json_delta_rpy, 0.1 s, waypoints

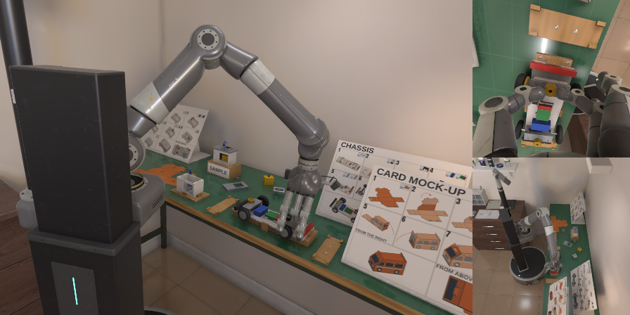R 205 -529 68, 0 1 -100, -96 29 0, 17, tips 0 -23 159, 30 95 176, 0 18 161, -30 95 176. Base. Camera -641 -450 539, 93 15 -33, 19 -98 7

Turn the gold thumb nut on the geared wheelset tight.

{"arm": {"position": {"x": 1.3, "y": 1.5, "z": -1.1}, "rotation": {"roll": -0.2, "pitch": 0.7, "yaw": -50.3}, "grip": 0.02, "thumb": {"thumb_x": 0.0, "thumb_y": 15.0, "thumb_z": -9.0}, "index": {"index_x": 0.0, "index_y": -0.4, "index_z": 0.2}, "middle": {"middle_x": 0.0, "middle_y": -24.0, "middle_z": -15.0}, "ring": {"ring_x": 0.0, "ring_y": 0.0, "ring_z": -0.1}}, "base": {"forward": 0.0, "left": -0.1, "turn_left": 0.0}}
